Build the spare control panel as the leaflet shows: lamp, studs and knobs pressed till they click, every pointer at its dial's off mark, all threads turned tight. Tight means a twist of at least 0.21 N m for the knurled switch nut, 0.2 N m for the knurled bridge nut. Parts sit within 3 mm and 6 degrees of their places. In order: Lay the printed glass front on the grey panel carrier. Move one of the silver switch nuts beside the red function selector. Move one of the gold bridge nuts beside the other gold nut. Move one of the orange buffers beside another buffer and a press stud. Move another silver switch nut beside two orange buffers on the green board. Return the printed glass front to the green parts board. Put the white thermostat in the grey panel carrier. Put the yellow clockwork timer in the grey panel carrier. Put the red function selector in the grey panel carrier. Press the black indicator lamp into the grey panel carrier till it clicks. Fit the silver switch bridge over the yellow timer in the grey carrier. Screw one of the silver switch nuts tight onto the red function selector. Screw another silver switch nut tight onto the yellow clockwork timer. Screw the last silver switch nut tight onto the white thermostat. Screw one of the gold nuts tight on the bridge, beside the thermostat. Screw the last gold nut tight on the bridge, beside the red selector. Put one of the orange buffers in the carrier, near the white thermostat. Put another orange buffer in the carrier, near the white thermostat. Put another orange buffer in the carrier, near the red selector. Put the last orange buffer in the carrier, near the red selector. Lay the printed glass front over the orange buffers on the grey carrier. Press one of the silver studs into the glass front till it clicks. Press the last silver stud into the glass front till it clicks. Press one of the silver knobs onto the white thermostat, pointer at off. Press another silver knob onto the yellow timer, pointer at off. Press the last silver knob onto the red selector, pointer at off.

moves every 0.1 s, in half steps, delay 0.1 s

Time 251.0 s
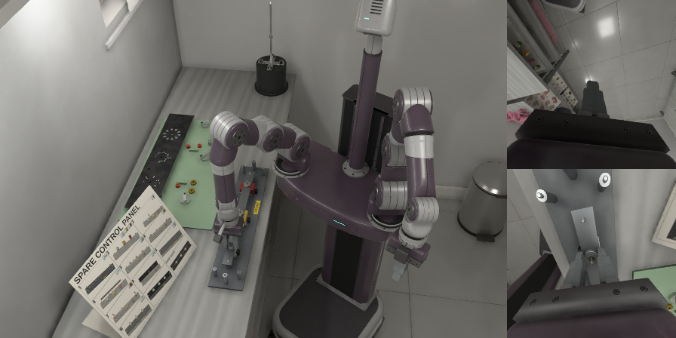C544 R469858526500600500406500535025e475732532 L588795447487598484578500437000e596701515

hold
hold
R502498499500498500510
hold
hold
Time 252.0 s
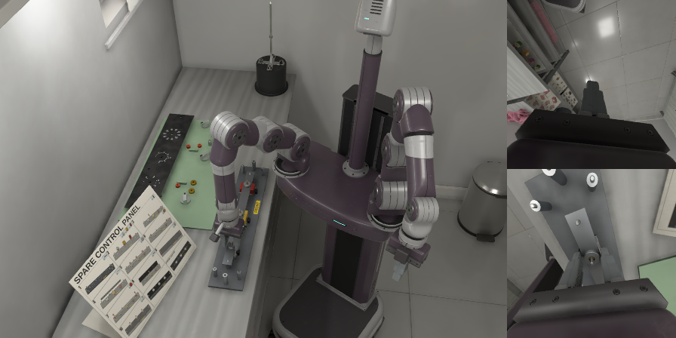C544 R469858525500600500401500515035e476732532 L588795447487598484578500437000e596701515

R503498501499382498500
R503498503500384500500
R501498502500384500500
R501500502499384498500
R501500502499384498500
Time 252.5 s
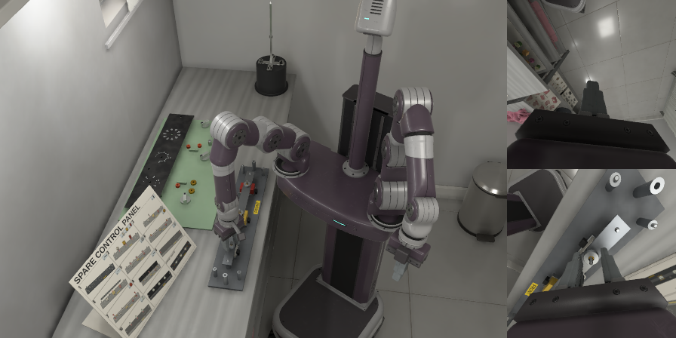C544 R469858525500600500439500421035e476732532 L588795447487598484578500437000e596701515

R501500502500386500500
R501498502500386500500
R503498501500384500500
R503498501499384498500
R501500502499384498500
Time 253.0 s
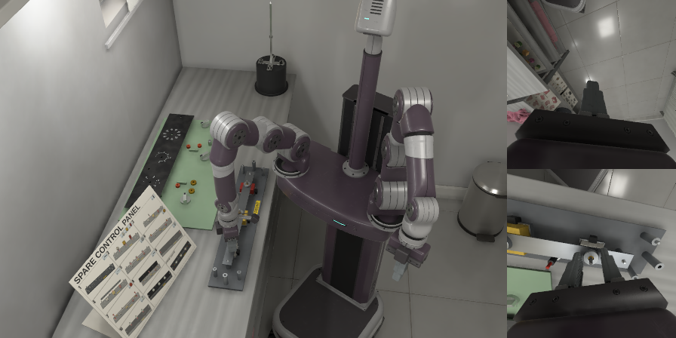C544 R469858525500600500539500408035e476732532 L588795447487598484578500437000e596701515

R501500504500386500500
R501498502500386500500
R501498502500384500500
R501500504500384500500
R501500502500384500500
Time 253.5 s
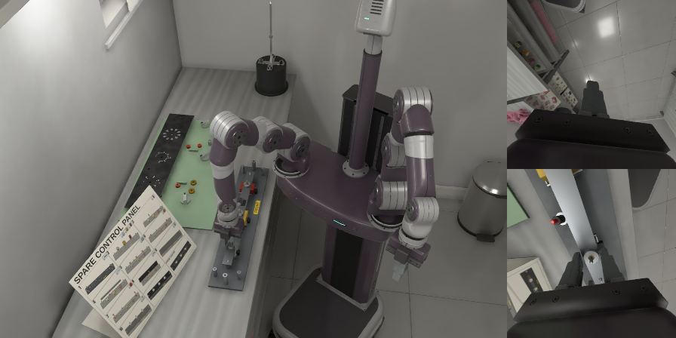C544 R469858526500600500599500489035e475732532 L588795447487598484578500437000e596701515

R503500501498386501500
R503500501498386501500
R503498501500384500500
R501498502500384500500
R501498502500384500500
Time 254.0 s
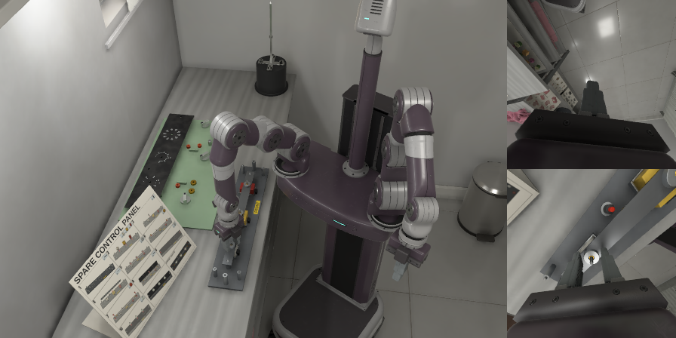C544 R469858525500600500559500581035e476732532 L588795447487598484578500437000e596701515

R501498502500384500500
R501498502500384500500
R501498502500388500485
R501498502500424500500
R500498500498468501500
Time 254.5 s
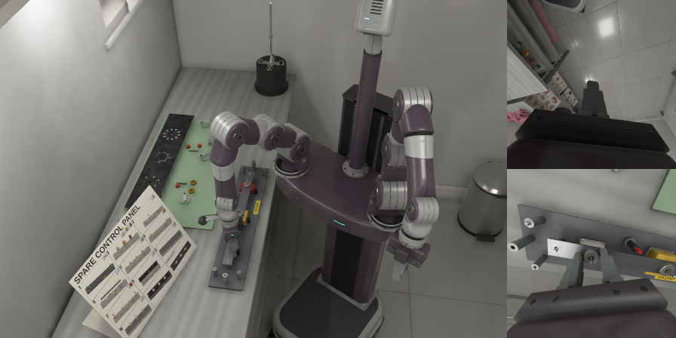C544 R469858526500600501468499595025e476732532 L588795447487598484578500437000e596701515

hold
R500498500500504500500
R500498500500540500494
R500498500500584500500
R500498500500610500500
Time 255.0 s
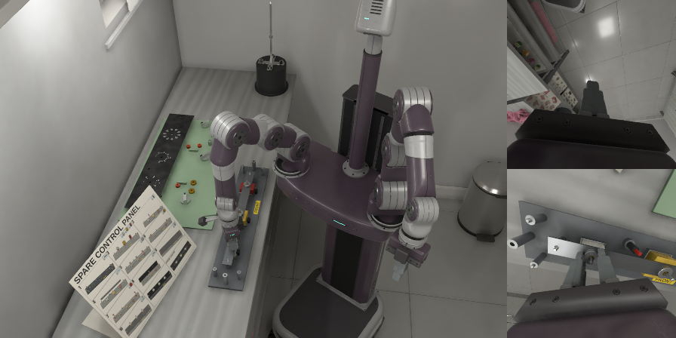C544 R469858525500600500493500600025e476732532 L588795447487598484578500437000e596701515

R501498502500616500500
R501498502500616500500
R501498502500616500500
R501498502500616500500
R501498502500616500500
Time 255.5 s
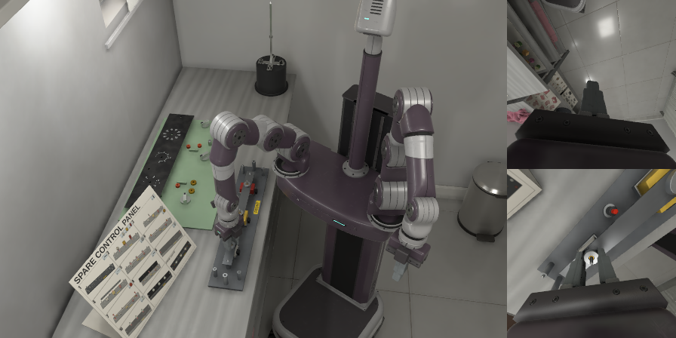C544 R469858526500600500583500555025e476732532 L588795447487598484578500437000e596701515

R500498500500612500500
R501498502500608500500
R501498502500608500500
R501500502500612500500
R503498501501614502500
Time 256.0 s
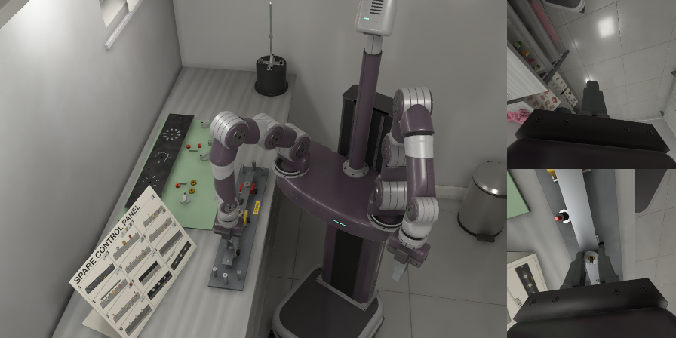C544 R469858526500600500591500458025e476732532 L588795447487598484578500437000e596701515

R503498501500616500500
R501498502500616500500
R503498501500616500500
R502498499502616499500
R502498499502614499500
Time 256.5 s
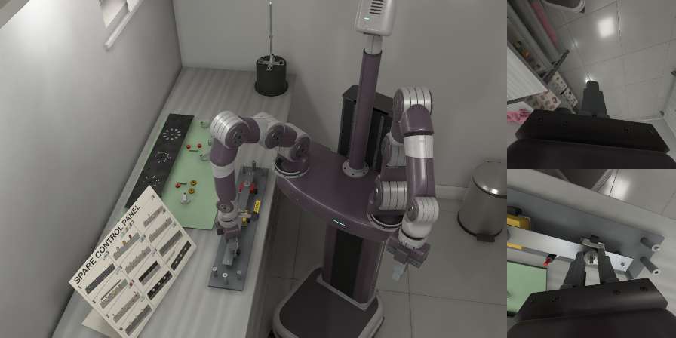C544 R469858526500600500508500400025e476732532 L588795447487598484578500437000e596701515

R502498499500614500500
R502500499500616500500
R502500499500616500500
R502500499500616500500
R502498499500616500500
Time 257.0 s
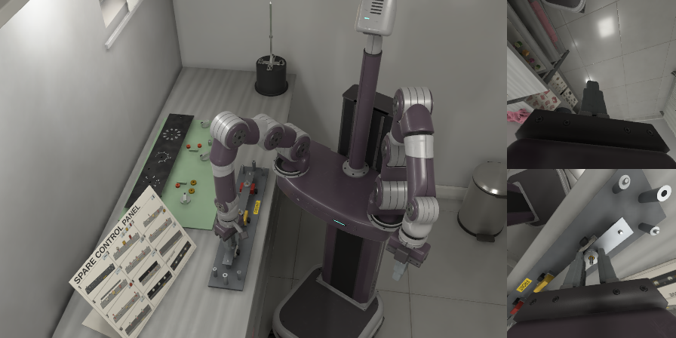C544 R469858526500600500417500444025e476732532 L588795447487598484578500437000e596701515

R502498499500616500500
R502500499500614500500
R502500499500614500500
R502500499500586500500
R502498499500542500500
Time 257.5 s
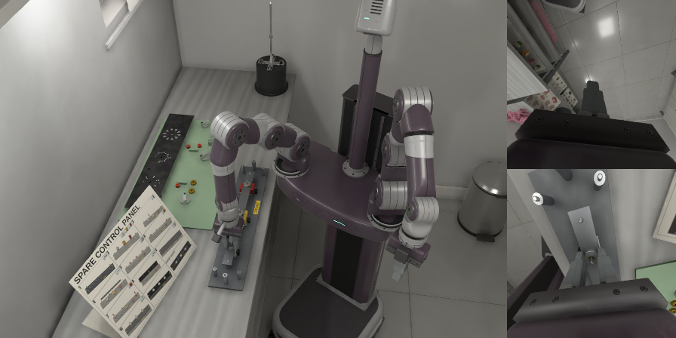C544 R469859526500600500407500538025e476732532 L588795447487598484578500437000e596701515

hold
hold
R502498499497498499510
R499498498497496499500
R499498498499488498500
